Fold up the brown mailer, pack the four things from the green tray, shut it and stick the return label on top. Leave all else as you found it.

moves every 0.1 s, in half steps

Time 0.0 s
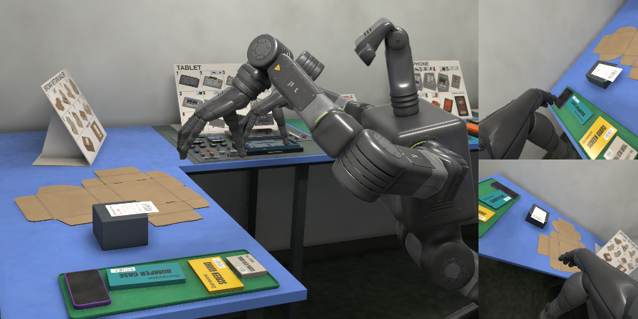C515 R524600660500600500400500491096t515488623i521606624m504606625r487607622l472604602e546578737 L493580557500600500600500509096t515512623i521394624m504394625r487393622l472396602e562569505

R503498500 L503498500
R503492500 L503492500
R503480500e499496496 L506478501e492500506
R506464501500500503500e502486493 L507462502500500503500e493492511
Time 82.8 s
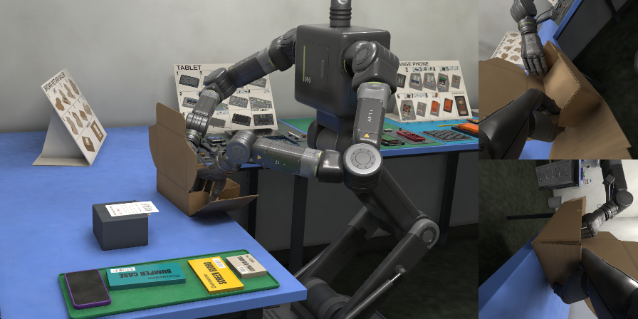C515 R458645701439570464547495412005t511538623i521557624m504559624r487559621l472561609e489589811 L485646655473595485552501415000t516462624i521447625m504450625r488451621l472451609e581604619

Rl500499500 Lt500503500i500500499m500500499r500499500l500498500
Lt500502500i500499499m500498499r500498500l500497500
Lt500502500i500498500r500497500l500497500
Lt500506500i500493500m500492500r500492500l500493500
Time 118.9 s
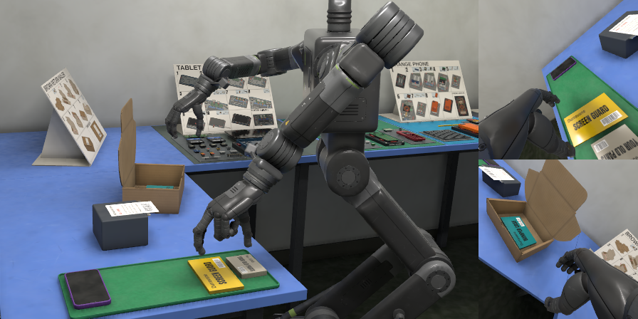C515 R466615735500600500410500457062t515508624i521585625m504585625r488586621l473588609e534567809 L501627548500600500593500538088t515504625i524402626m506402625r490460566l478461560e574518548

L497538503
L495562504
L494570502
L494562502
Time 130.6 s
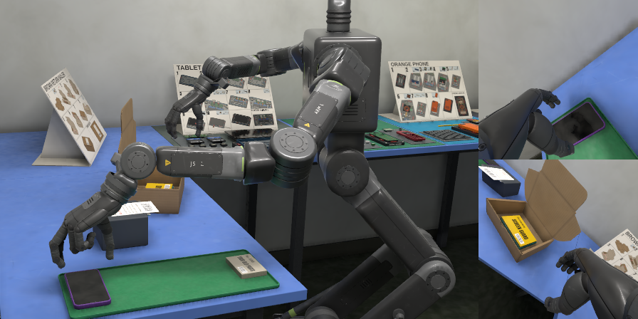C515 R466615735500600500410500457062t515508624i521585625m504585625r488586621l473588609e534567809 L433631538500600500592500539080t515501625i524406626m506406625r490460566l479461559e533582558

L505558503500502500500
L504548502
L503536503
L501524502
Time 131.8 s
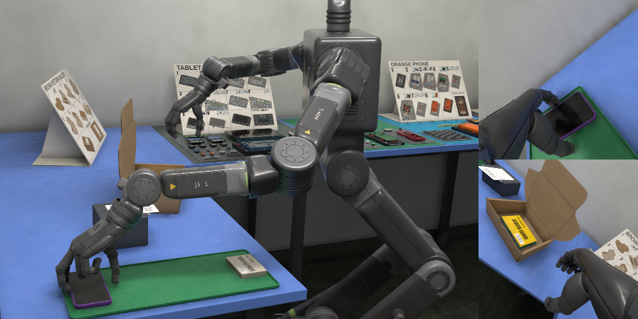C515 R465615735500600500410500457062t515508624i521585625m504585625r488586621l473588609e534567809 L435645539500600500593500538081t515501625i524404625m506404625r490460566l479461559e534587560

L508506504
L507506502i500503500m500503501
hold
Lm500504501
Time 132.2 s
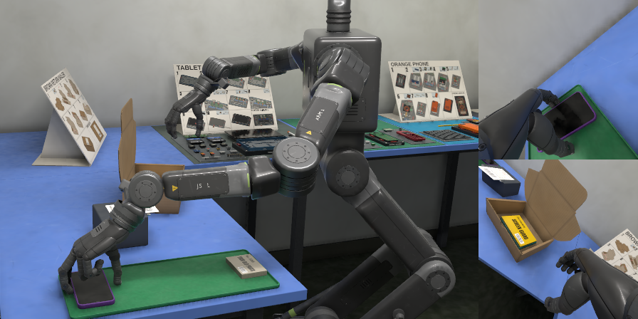C515 R465615735500600500410500457062t515508624i521585625m504585625r488586621l473588609e534567809 L436646539500600500593500538080t515501625i524406625m506405626r490460566l479461559e535588560

Lt500498500m500501500
Lt500493500m500499500
Lt500495500i500502501m500500499
Li500505501m500503500r500500499
Lt500492501i500509501m500507500r500500497l500500498
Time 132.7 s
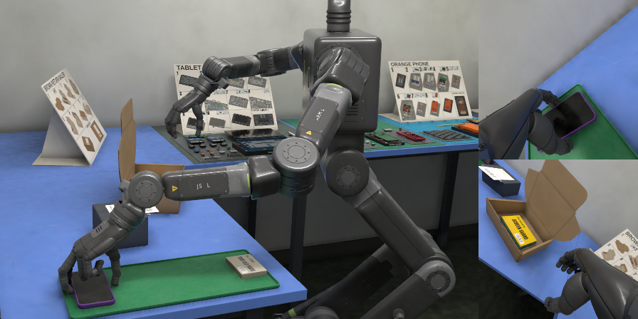C515 R465615735500600500410500457062t515508624i521585625m504585625r488586621l473588609e534567809 L436646539500600500593500538075t515496625i524406625m506405625r490460566l479461559e535588560

Lt500484500i499512500m500510500
Lt500484500i499510500m500509500r500500497l500500497
Lt501483499i499512500m500510499r500500497
Li499512500m500511499r500500497l501499498
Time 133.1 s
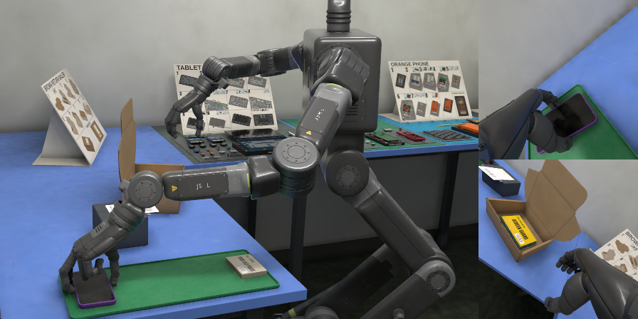C515 R465615735500600500410500457062t515508624i521585625m504585625r488586621l473588609e534567809 L436646539500600500593500538067t515492625i524410626m506409625r490460562l479461556e535588560

Lr500500497l501499498
Lr500500497l501499498
Ll500500498
Lr500499497l500500498
hold
L501482502l500499498
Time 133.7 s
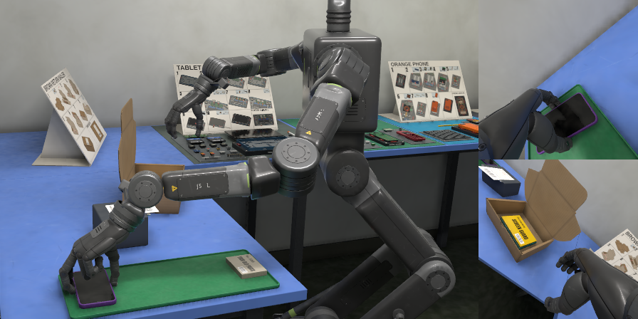C515 R465615735500600500410500457062t515508624i521585625m504585625r488586622l473588609e534567809 L436646539500600500593500538067t515492625i524411626m506410625r490459558l479460553e535588560

L502456506
L507426520t501482498m500509499r499499499
L513406544500504500500
L521410569500508500500e527466473
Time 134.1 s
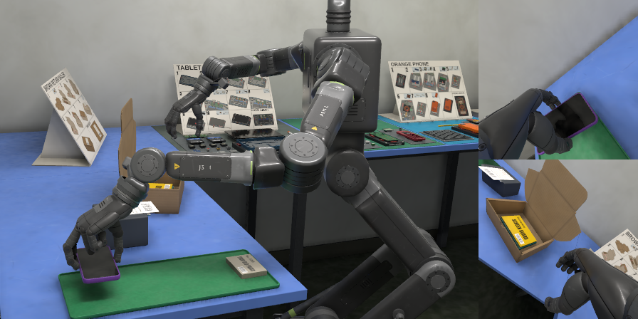C515 R465615734500600500410500457062t515508624i521585625m504585625r488586621l473588609e534567809 L437632545500600500593500536067t515493625i524411626m506411625r490458557l478459551e538584557

L526428590500512500500r500499499
L531456607500514500500
L534478615502516499500
L533492618502516499500
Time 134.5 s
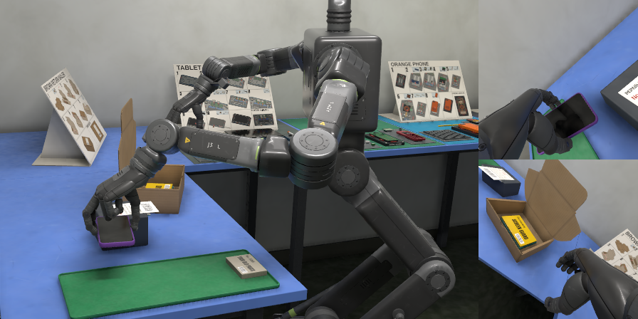C515 R466615735500600500410500457062t515508624i521585625m504585625r488586621l473588609e534567809 L443625565500600500596500527067t515493625i524411626m506411625r490458556l478459551e543581553

L532496619502516499500
L532498619502516499500
L533496618503516500500
L534496615500516500500
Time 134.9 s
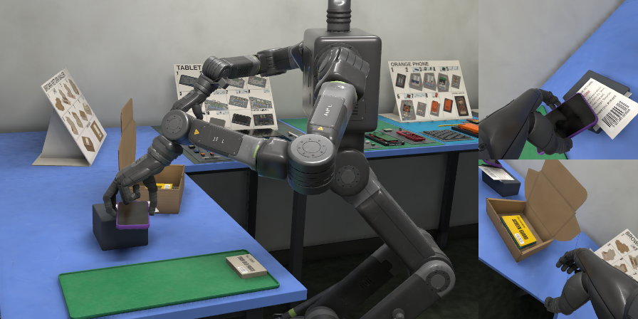C515 R465615735500600500410500457062t515508624i521585625m504585625r488586621l473588609e534567809 L449625589500600500599500517067t515493625i524411626m506411625r490458556l478459551e543584555

L533496618500516500500
L530496618500516500500
L530496618502516499500e467530533
L526496619502514499500e459534542
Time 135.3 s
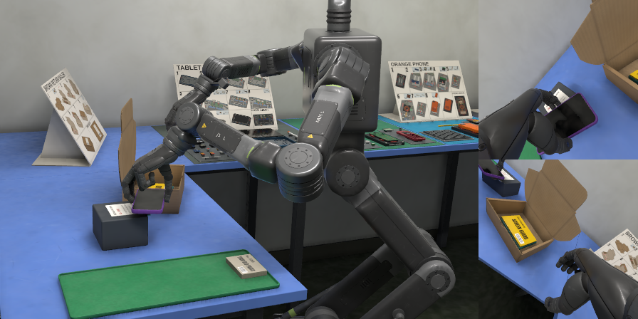C515 R466615735500600500410500457062t515508624i521585625m504585625r488586622l473588609e534567809 L455624612500600500600500506067t515493625i524411626m506411625r490458556l478459551e538591561

L519496620500510500500e450540555
L510498622500506500500e442544571
L502498621e440540581
L497498622e438536591
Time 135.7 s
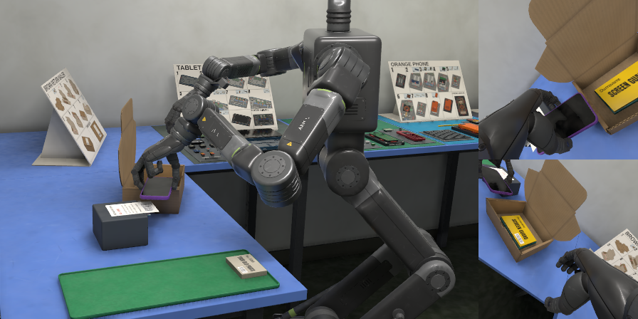C515 R465615735500600500410500457062t515508624i521585625m504585625r488586621l473588609e534567809 L456624637500600500600500502067t515493625i524411626m506411625r490458556l478459551e528599574

L496498620e439532595
L498498619e444526596
L498498619e450518599
L496498620e455510602
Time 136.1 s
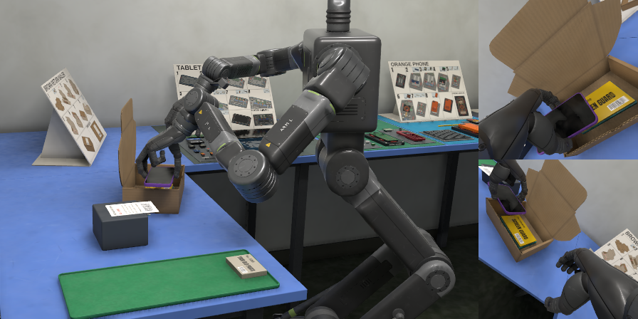C515 R465615735500600500410500457062t515508624i521585625m504585625r488586622l473588609e534567809 L455625661500600500600500502067t515493625i524411626m506411625r490458556l478459551e516604593

L496498618e461506603
L500496594e471502581
L501496548
hold
